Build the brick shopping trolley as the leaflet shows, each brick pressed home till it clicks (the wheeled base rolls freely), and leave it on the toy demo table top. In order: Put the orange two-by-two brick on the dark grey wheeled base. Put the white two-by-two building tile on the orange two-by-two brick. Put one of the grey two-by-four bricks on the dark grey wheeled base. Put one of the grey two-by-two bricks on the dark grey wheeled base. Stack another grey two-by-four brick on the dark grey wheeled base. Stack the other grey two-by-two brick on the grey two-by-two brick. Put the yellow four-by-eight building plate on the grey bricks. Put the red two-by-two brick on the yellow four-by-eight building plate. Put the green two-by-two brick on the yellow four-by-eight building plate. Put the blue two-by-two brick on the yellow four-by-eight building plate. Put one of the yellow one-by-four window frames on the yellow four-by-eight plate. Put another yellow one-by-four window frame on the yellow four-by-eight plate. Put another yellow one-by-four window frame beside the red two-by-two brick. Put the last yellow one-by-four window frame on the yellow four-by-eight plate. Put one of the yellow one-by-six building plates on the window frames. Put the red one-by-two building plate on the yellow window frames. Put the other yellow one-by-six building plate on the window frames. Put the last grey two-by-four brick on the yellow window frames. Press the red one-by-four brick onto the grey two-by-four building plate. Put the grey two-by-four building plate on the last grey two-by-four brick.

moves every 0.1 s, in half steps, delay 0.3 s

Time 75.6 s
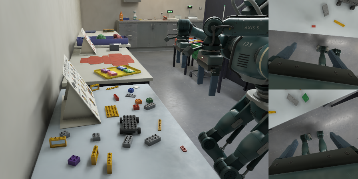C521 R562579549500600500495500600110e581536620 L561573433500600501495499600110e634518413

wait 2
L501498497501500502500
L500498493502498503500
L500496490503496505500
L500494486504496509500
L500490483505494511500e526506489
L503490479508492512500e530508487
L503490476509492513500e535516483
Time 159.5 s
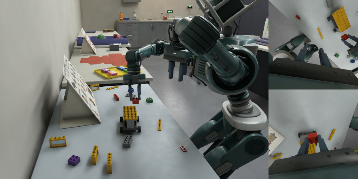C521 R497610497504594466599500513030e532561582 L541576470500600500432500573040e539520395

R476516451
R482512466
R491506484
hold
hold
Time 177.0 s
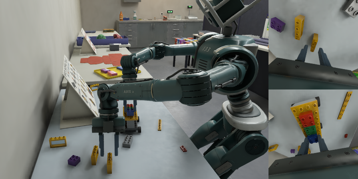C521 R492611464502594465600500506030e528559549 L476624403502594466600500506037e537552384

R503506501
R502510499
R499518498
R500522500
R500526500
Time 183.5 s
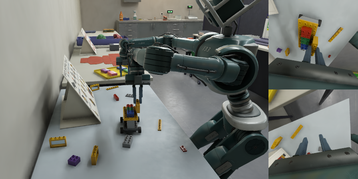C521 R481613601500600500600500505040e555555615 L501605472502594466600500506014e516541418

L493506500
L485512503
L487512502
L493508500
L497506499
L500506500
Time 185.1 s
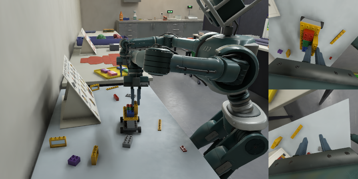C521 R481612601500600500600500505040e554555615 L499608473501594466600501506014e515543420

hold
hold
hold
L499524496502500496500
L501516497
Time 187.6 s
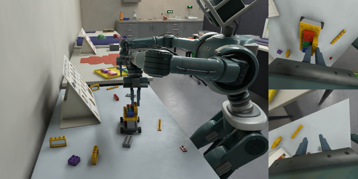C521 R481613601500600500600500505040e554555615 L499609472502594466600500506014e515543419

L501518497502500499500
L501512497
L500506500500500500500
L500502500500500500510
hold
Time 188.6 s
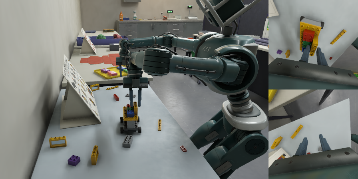C521 R480613601500600500600500505040e554554615 L499609472502594466600500506024e515543419

L487468492
L471472483500504500514
L445482470500518500500
L423496455500534500500
L408508447499548498500
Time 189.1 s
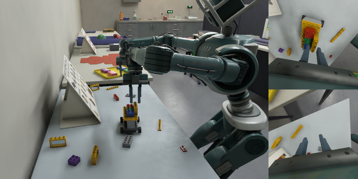C521 R480612601500600500600500505040e554554615 L498604472502594466600501506024e516541418

L403514447499558498500
L400516450498564501500e509508477
L400518452499566503500e509510477
L398520454498566501500e506514481
L400524457500564500500e502516489
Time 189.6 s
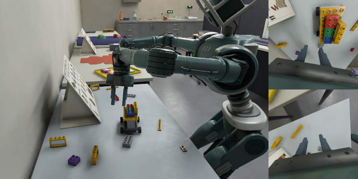C521 R480613601500600500600500505040e554554615 L477603460491594468596499472038e518542412

L400528460500566500500
L401530461501566502500
L401534461499564503500
L404536462499562503500
L413536465500550500500
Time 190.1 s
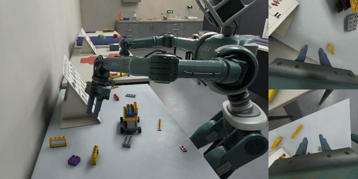C521 R480613601500600500600500505040e554555615 L450609448474594479563499422038e519546409

L425532469500534500500
L444524478501518502500
L465516488
L484508494
hold
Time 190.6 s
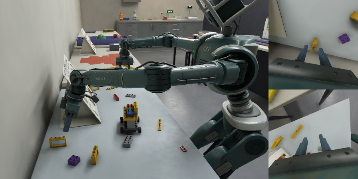C521 R480613601500600500600500505040e554554615 L426618437468594493520500402038e515556416

hold
hold
hold
L493508497
L489518495
L491528497
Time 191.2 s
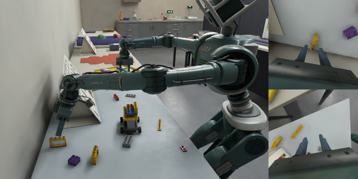C521 R480613601500600500600500505040e554555615 L422620435466594494517500402038e513559421

L494530499500500500487
L497528499
L500524500
L500514500
hold
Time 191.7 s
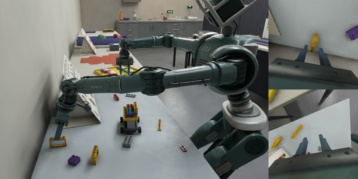C521 R480613601500600500600500505040e554555615 L420625434467594494518500402038e512563426

hold
L500500500500500500466
hold
hold
hold
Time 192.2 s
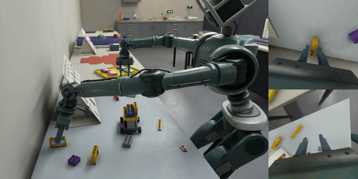C521 R480613601500600500600500505040e554555615 L420629434466594494518500402025e512564427

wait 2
L501488502
L504474502
L518460502500494500500e508466456
L537452504500484500500e516452435
L561450507500476500500
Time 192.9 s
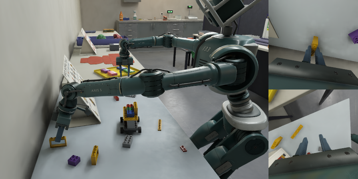C521 R480613601500600500600500505040e554555615 L420628434466594494518500402014e512564427

L574448512500472500500
L573456511500474500500
L562458509500478500500
L544468508501486497500
L528480505501494497500
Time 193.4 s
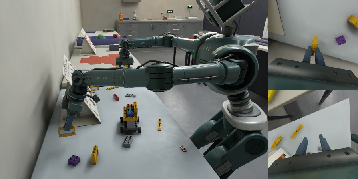C521 R480613601500600500600500505040e554554615 L432616436467594489533500406014e517553410

L512490504
hold
hold
hold
hold
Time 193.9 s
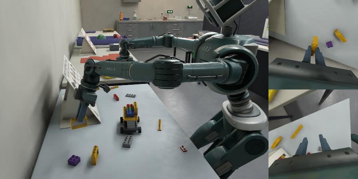C521 R480613601500600500600500505040e554554615 L442608438469594485543500410014e521548404

B500500501
B499500509
B498500525
B497500542
B496499556
B496499564
B496499566
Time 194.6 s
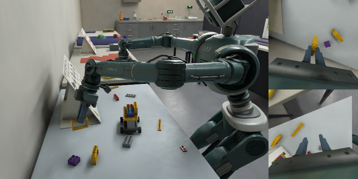C521 R478613597500600500600500509040e551554613 L445608433470594484546500411014e524548401

B496499562
B496499554
B497499541
B498500524
hold
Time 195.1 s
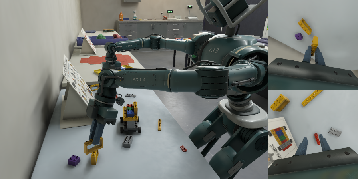C521 R461613565500600500595500531040e528554597 L466608397474594478565500424014e551548385

hold
hold
hold
hold
R498488504500502500500 L499486503
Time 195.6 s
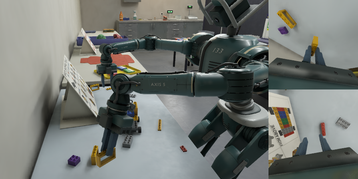C521 R457613552500600500592500539040e522554590 L475608386476594476571500429014e561548380

R494474509500508500540 L501472509
R486462519497530499500 L504460531500496500500
R477460530493556497500 L507460556500488500500
R473466538489574498500 L508472582500480500500
R471476539490582500500 L511484597500472500500
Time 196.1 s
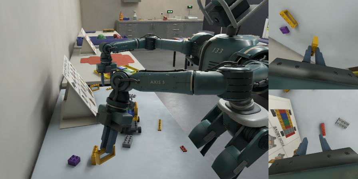C521 R456610554500600500593500536043e522553590 L475605387476594476571500429014e561547380

R469484540491586501500 L512496603500468500500e460482547
R468488541491586504500 L512502606500466500500
R467492544492586506500 L512502603500466500500
R466494545492586506500 L512502606502466499500
R464500544493586507500 L512502606502466499500
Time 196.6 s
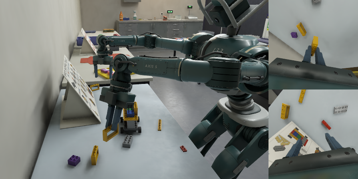C521 R449602563498600492596500470080e522552590 L478599409481594471583500445014e554542388

R466508545494588509500 L512500606500466500500e460498573
R468514546495588511500 L514500605500468500500e464494578
R467518547498588511500 L512500606501468502500e467498583
R468524546500588510500 L512502606501466502500e471508585
R470528545501588512500 L512506603502468499500e477510586
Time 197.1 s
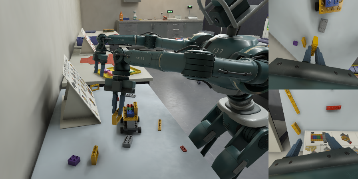C521 R440601575484598492545500411080e523552592 L481599437491594467597500474014e542541406

R473534542502590511500 L511514594500476500500
R478540539504590509500 L508524579500486500500
R482548534506580508500 L504528548500494500500
R486552529507566507500 L502526521
R491544518505542504500 L499516506
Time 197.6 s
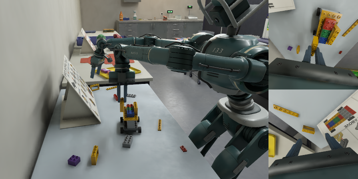C521 R432608587474596510464500407080e521554589 L484600465501594466600500502014e535543429

R495532506501516502500 L498506501
R499518503
hold
hold
hold
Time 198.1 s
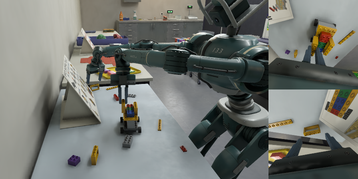C521 R429620594478594526424500435080e516561577 L485606472502594466600500505014e534546435

hold
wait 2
R501512497500502500494 L504506499502498499500
R504524495500502500493 L509512499
R505530497 L509512499
R503528501500500500460 L506508501
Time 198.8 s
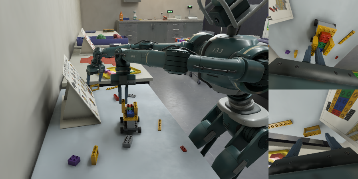C521 R429621594478594526424500435079e516561577 L485606472502594466600500505014e534546435

R500518500500500500460 L503506501
R499506498500500500460 L500508500
R500506500500500500490 L500506500
R500506500500500500490 L500506500
R500506500500500500490 L502512499
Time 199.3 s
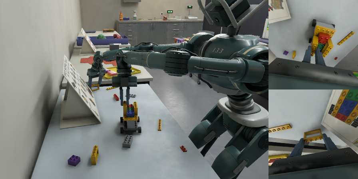C521 R429626593478594526423500436063e516564577 L486608472502594466600500505014e534548433

L502518499
L502524499
L502528499
L501526497503498498500
L499526496506498498500
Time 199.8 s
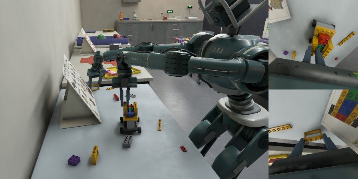C521 R429626593477594526423500436063e516564577 L486609471502594466600500506014e534548433

hold
L500528500503500498500
hold
hold
hold
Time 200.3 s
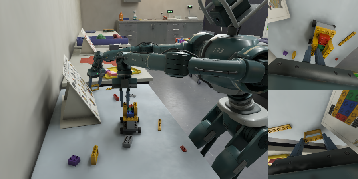C521 R430626593477594526423500436063e516564577 L486609471502594466600500506014e534549433

hold
hold
L500520500502500499500
L500512500
L501506497
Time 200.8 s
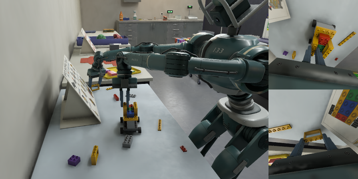C521 R430626593477594526423500436063e516564577 L486609471502594466600500506014e534549433

L501502497500500500510
L500500500
hold
hold
R500504500 L500498500
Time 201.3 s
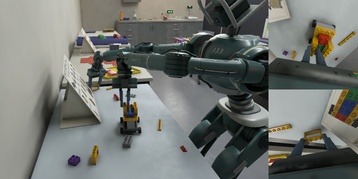C521 R429626593478594526423500436063e516564577 L487610471502594466600500506022e534549433

R503492498 L500486500e501484502
R509476496500498500500 L499474498
R524464486500494500500 L498466494500502500500
R540464473500490500500 L495464489
R549466459499478498500 L490470478500510500540
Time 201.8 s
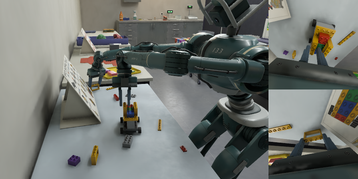C521 R430625593478594526424500436063e516563578 L486607471502594466600500506024e534547433

R558470436499458498500e544466567 L481486455500528500540
R563474415500438500500 L471504433500548500540
R564482405500426500500 L461520418500568500540
R560486401499420498500 L457530413500582500540e522504412
R558490397499418498500 L458534410499586498500e528504413
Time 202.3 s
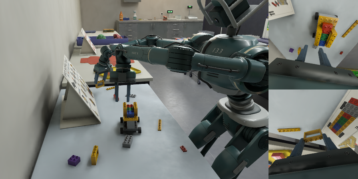C521 R442616582472594520441500419063e525555596 L483601464497594466600500491042e535543428

R557490396499418498500 L457530413498584501500
R557494396500418500500 L458530415498584501500
R557494396500418500500 L460528413499586498500
R557492396499420498500 L460526413499588498500
R554492395499420498500 L462526417500580500500
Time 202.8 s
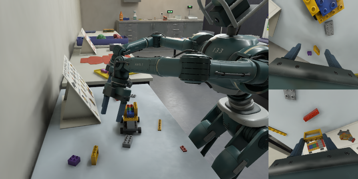C521 R456613557466594499503500400063e533552605 L473608442476594476572500431083e541545406

R554492395499420498500 L468530425498562501500
R555492397500420500500e472496466 L476532444498540501500
R554488395498420501500e468490457 L486530469500520500500
R551486397497420499500e462496448 L494524487e500508500
R548484397499424498500 L499512496500502500500
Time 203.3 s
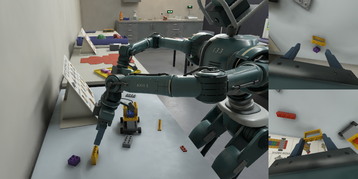C521 R473611526478594474576500435063e530553602 L462616418466594498505500400087e550553391

R546484401500434500500 L499502498
R540486407500454500500
R530484424498476501500
R520488448498490501500
R510492469
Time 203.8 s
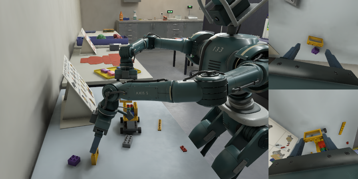C521 R486607499499594466600500497063e520552587 L461621415466594501499500400087e550556390

R503496486
hold
hold
hold
hold
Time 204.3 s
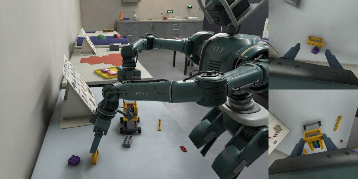C521 R490604488501594466600500504063e516551577 L461620415466594501499500400087e550556391

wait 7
R503504491503498501500 L499508498
R504506481504498499500 L499518496
R500506483 L500528493
R499506491 L500532493500500500487
R501506497 L498530497
R502506499 L499524498500500500460
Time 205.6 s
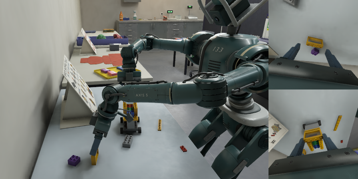C521 R491605485502595467600500505063e515551575 L461623415466594501499500400087e550557391

R502506499 L500512500500500500460
R503504501 L501504502500500500460
R500504500502500496500 L501502502500500500490
R498504501502500492500 L500502500500500500490
R500504500499498503500 L500502500500500500490
